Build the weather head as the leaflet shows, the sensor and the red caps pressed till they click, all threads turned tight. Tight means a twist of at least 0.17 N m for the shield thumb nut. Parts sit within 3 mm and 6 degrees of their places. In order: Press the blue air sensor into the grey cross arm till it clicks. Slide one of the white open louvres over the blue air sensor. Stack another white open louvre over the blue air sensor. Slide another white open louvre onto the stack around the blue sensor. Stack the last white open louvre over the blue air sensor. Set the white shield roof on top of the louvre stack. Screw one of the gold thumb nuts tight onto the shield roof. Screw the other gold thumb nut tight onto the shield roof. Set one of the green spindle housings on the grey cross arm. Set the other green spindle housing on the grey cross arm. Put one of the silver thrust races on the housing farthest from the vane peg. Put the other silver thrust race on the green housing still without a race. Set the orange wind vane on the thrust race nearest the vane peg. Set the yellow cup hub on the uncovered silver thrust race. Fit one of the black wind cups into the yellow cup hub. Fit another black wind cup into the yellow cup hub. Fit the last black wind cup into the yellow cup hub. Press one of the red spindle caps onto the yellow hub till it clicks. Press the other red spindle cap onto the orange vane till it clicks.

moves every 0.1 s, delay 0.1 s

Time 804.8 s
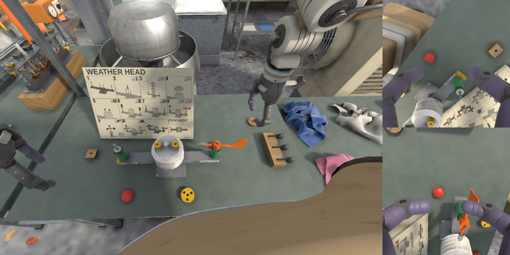C554 R552590331499600500507500400034t500474630i500525631e602505316 L419581279500600500429500570059t500539646i500462646e388492237

R533490516e514498488
R525492513501501498500e508497492
R517493509e503498496
R508495504
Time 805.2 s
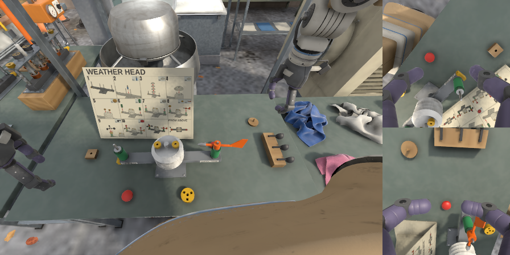C554 R567586339499600499506499400034t500474630i500525631e610506310 L419581279500600500429500570059t500539646i500462646e388492238

R502498500
hold
hold
hold
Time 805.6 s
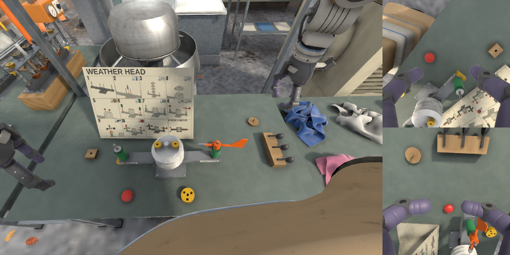C554 R569585341500600500505500400034t500474630i500525631e611506310 L419581279500600500429500570059t500539646i500462646e388492237

hold
R499498498 L500500499
R498498498 L500501499
hold
R499498498
hold
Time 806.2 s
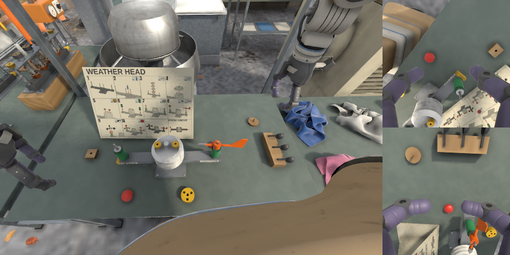C554 R569585341500600500505500400034t500474630i500525631e611506310 L419582279500600500429500570059t500539646i500462646e388492238

hold
B498499496
B490498483
B480497467
B471497451
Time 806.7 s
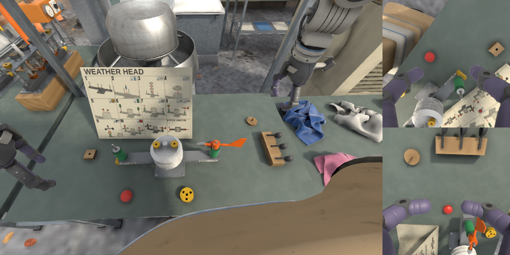C554 R569585340501600500505500400034t500474630i500525631e612506309 L419582279500600499429500570059t500539646i500462646e389492237

B465496441
B461495434
B462495435
B464496439
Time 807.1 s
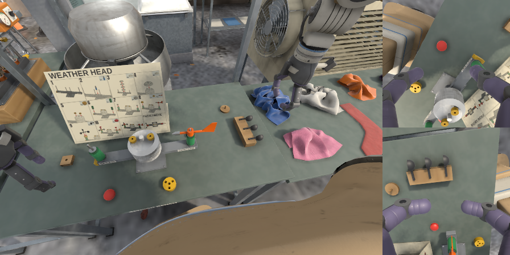C554 R569585340500600500505500400034t500474630i500525631e611506309 L419582278500600500429500570059t500539646i500462646e387492237

R498498500500500500500 B470496450
B479497464
R498499500 B489498481
hold
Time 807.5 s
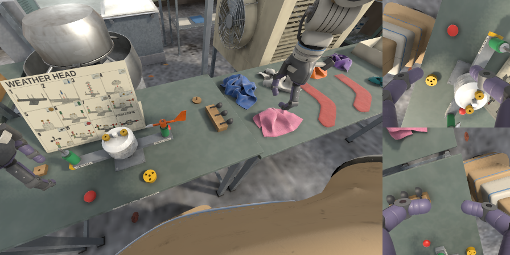C554 R568585341500600500505500400034t500474630i500525631e609506311 L418582279500600500429500570059t500539646i500462646e387493239

hold
hold
L501498497
hold
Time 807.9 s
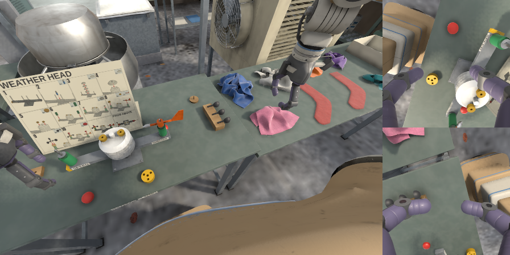C554 R569585341500600500505500400034t500474630i500525631e611506309 L419582279500600499429500570059t500539646i500462646e388493238

hold
hold
hold
hold
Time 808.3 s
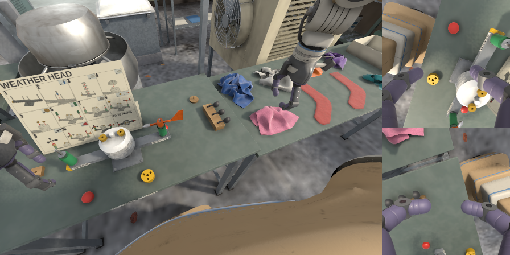C554 R569585341500600500505500400034t500474630i500525631e611506310 L419582279500600500429500570059t500539646i500462646e388492238

L514512505
L529526511500499500500
L540535517500498500500
L546540519
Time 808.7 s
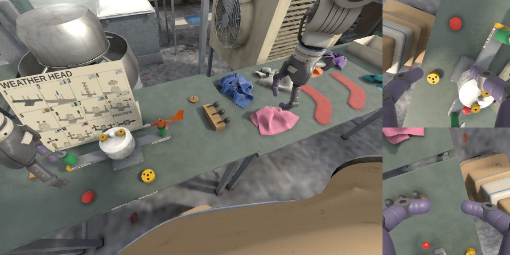C554 R569585341500600500505500400034t500474630i500525631e611506310 L425587282499600499428500569059t500539646i500462646e391495245

L547542519501499499500
L546542519501498499500e541530540
L545544519
L540545516502498500500
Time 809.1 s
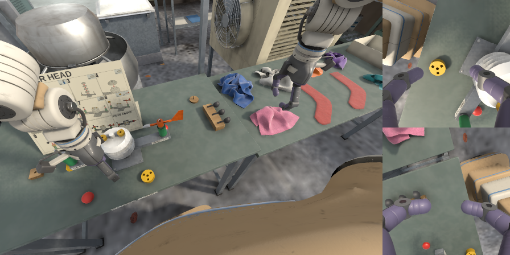C554 R569585341500600500505500400034t500474630i500525631e611506309 L444606291500600499426501568059t500539646i500462646e406507265

L529546511
L516543506
L508535503
L504524502
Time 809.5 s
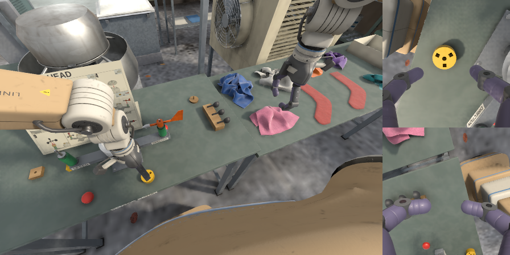C554 R568585340500600500505500400034t500474630i500525631e610506309 L457625297499600499425500566059t500539646i500462646e420523274

L502511500
hold
hold
hold
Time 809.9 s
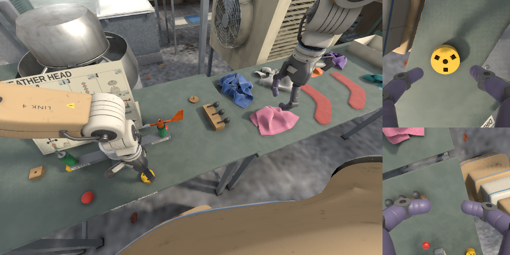C554 R569585340500600500505500400034t500474630i500525631e610506309 L459632298500600500425500566059t500539646i500462646e422528276

hold
hold
L500509498
L500519498
L500521498
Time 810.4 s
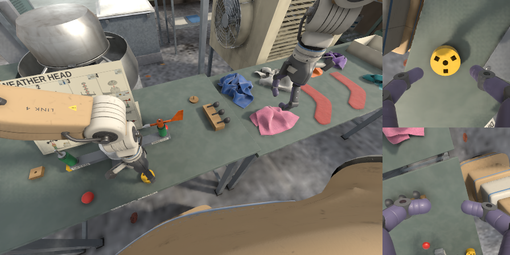C554 R569585341500600500505500400034t500474630i500525631e610506309 L459635298500600500425500566059t500539646i500462646e422529276

L500517499
L500512499
L499508498e500511500
L499504498e498508499
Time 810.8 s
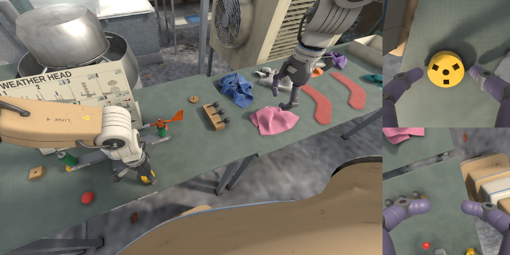C554 R569585340500600500505500400034t500474630i500525631e610506309 L459642298500600500425500567059t500539646i500462646e424536276

Le500505500
hold
hold
Lt500495500i500505500
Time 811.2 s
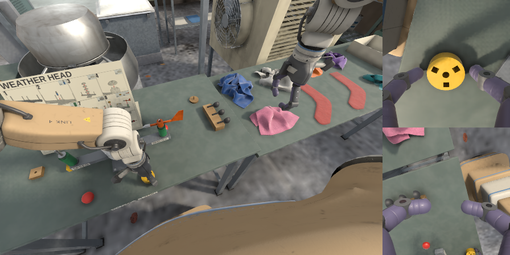C554 R569585341500600500505500400034t500474630i500525631e610506309 L459643298500600500425500566059t500539646i500462646e423538276

hold
Lt500495500i500505500
Lt500495500i500505500
Lt500495500i500505500
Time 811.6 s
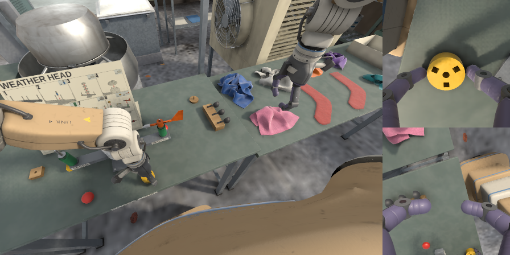C554 R569585340500600500505500400034t500474630i500525631e610506309 L459643298500600500425500566050t500534646i500467646e423538276

Lt500495500i500505500
Lt500499500i500501500
Lt500492498i500512497
Lt500483495i500524493
Lt500477492i500533488
L500497499
L499488499t500477493i500533488
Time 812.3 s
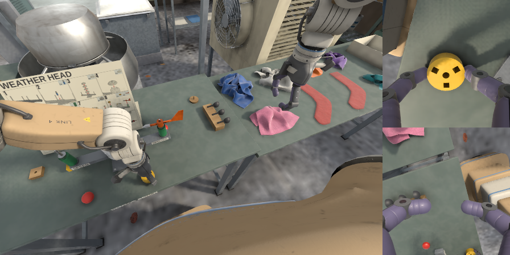C554 R569585340500600500505500400034t500474630i500525631e610506309 L459643298500600500425500566041t500529646i500471646e423538276

L499476499
L497460498500501500500
L496447499
L492441499500502500500
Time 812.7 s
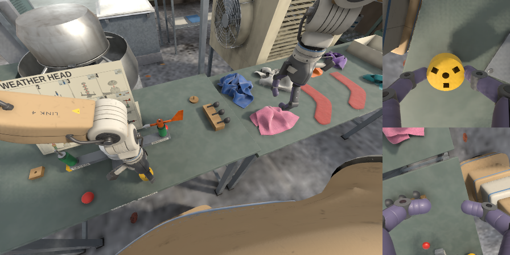C554 R569585340500600500505500400034t500474630i500525631e610506309 L459634298500600501426499567041t500528646i500471646e421531275

L486438500499503500500
L474445501499505500500e479460483
L460453504499507500500e473465479
L448469505499509500500e469477478
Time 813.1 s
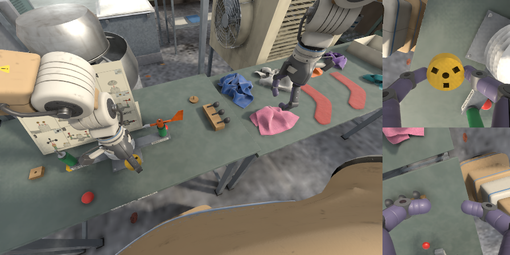C554 R568585340500600500505500400034t500474630i500525631e610506309 L452609298500600501429499570041t500528646i500471646e413513270

L441482505499511500500e469487479
L436489506500512500500e470492479
L437492506500511500500
L437494506500512501500
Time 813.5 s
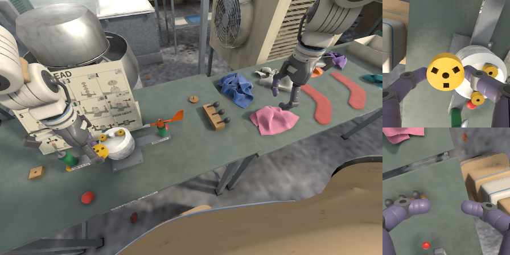C554 R569585341500600500505500400034t500474630i500525631e611506309 L428600301501600500441500580041t500528646i500471646e399505260

L438495506500512501500e481505488
L444498505500510501500e483511492
L454503504501508501500e487514496
L469506502501506501500e494511500
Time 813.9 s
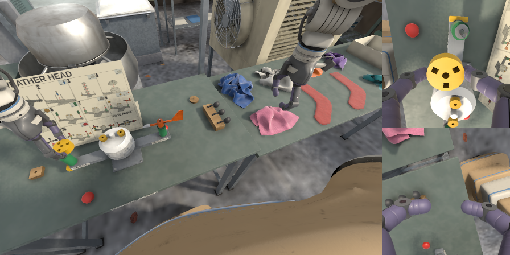C554 R569585341500600500505500400034t500474630i500525631e611506309 L402598303501600500454501589041t500528646i500471646e390507253

L479505501500504501500e498508502
L490502500e501505503
L497500499500501500500e501503502
Le502501502
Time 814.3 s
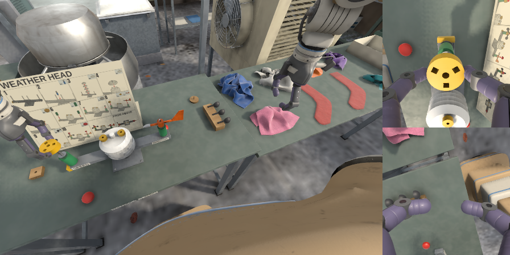C554 R569585341500600500505500400034t500474630i500525631e611506309 L392600304500600500460500592041t500528646i500471646e388510253

hold
hold
L501503498
L501507499
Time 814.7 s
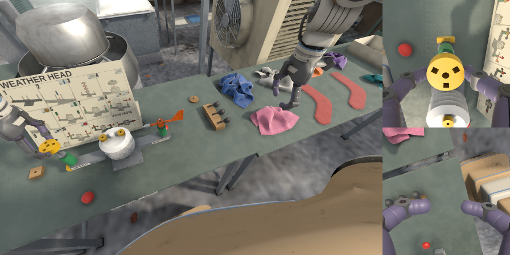C554 R569585341500600500505500400034t500474630i500525631e611506309 L392600304500600500460500592041t500528646i500471646e388510253

L500507499
L500507498
L500512498
L500517498e497517504
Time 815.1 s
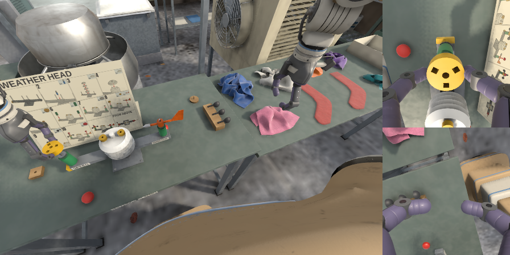C554 R569585341500600500505500400034t500474630i500525631e611506309 L393604304500600500460500592041t500528646i500471646e388512253

L500517498
L499513498
L499506499
hold
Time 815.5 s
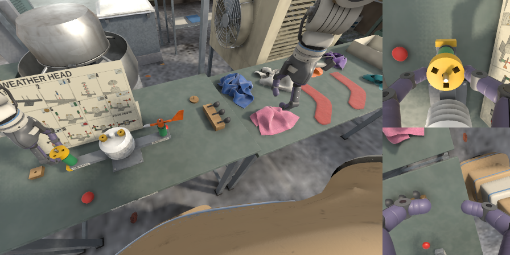C554 R569585341500600500505500400034t500474630i500525631e611506309 L393611304500600500460501592041t500528646i500471646e387518254

L500500498
hold
Rt500500501
Rt500495506i500506505
Rt500482514i500521514
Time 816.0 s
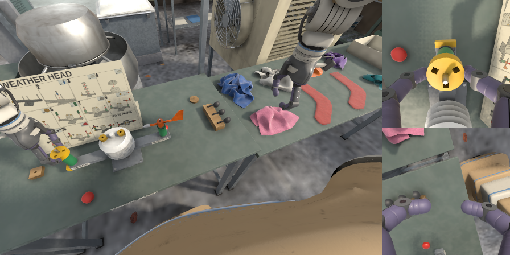C554 R569585341500600500505500400034t500474630i500525631e611506309 L392611304500600500460500592041t500528646i500471646e387518255

Rt500466516i500538516
Rt500459510i500542510
Rt500470503i500530503
Rt500483499
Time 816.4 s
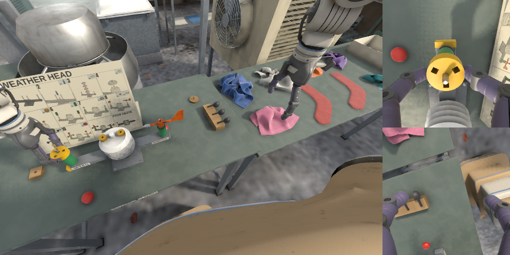C554 R569585341500600500505500400114t500436647i500566648e611506309 L392611304500600500460500592041t500528646i500471646e387518255

hold
hold
R496504501500511500500t500505500i500494500 Lt500483495i500525492
R492509504500522500500t500512500i500488500 L500499498t500494498i500509498
R490512506500528500500t500512500 L500498499t500501500i500499500
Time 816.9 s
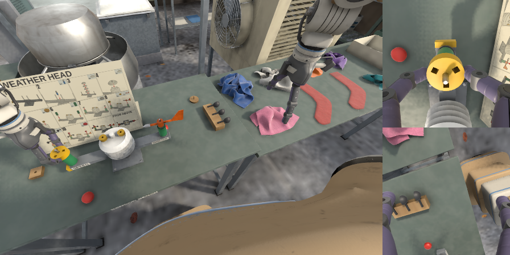C554 R568586341500600500499500400126t500426646i500573647e610506310 L392611304500600500460500592041t500528646i500471646e387518255

R490512506500530500500t500510499i500490499 L500495499t500503500i500497500
R490513506500530500500t500507499i500490499 L500484498t500505500i500495500
R490513506501530500500t500505500i500489500 L499473495t500507500i500494500
R491513506501530499500t500505500i500488500e486502511 L494466483500497500500i500496500
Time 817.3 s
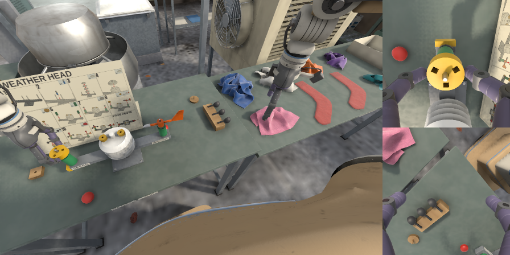C554 R564592344500600499457499410101t500441646i500558647e606508314 L393609304500600500460500592047t500532646i500468646e387517254

R490513506500531500500t500506500i500488500e486502511 L489465468500493500500t500503500
R489512506500531500500t500507500i500488500 L484471454500490500500
R490513506501530500500t500508500i500488500 L481478446500488500500
R490514507501531500500t500508500i500488500 L479480442499487500500e478488448
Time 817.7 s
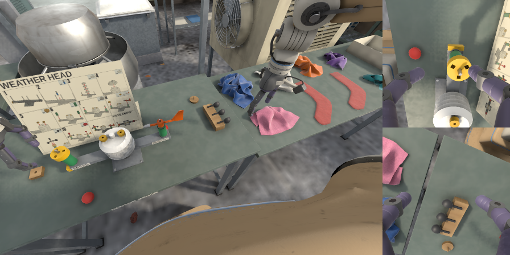C554 R560598347500600499421500438080t500448646i500545647e601510319 L389595293500600501453499588056t500537646i500464646e380509241

R490513507501531500500t500508500i500488500 L481481443499487499500e484490449
R491513507501530500500t500508500i500494500 L485484452499489499500e489495456
R491514507500531500500t500508500i500495500 L487487459499491500500e493496464
R490513507500531500500t500511500i500496500 L490490470498493500500e497497476
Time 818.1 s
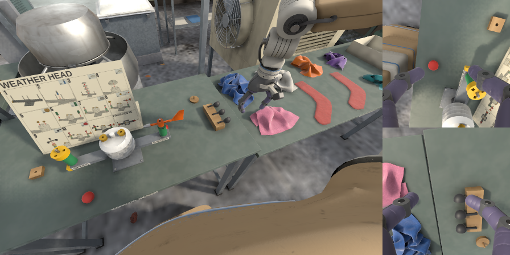C554 R556605351500600500402500480058t500457646i500532647e596514323 L381587271500600502437499578056t500537646i500464646e372505218

R491513507501531500500t500512500 L493493479499495500500
R491514507501531500500t500506499i500489498 L497496489499497500500
R491513507500530500500t500504500i500499500 L500498496
R491514507500531500500t500508498i500489497
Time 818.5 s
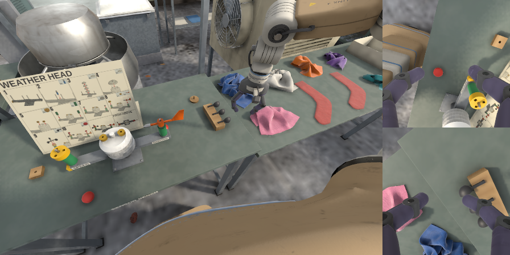C554 R551611354501600500403501525041t500470646i500527647e591518327 L378585261500600501432499573056t500537646i500464646e371505209

R491513507501531500500t500502501i500504501e486511507
R491513507501530500500e487509506
R491513507501530500500t500497501e486511506
R491513506501529500500e488512505
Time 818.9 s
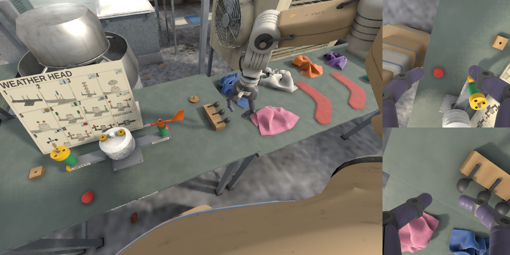C554 R547617358501600500425501566036t500473646i500525646e586523329 L378585261500600500432500573056t500537646i500464646e371505209

R492511505500526501500
R494509504500521501500
R497505503501514500500
R499502501501508500500
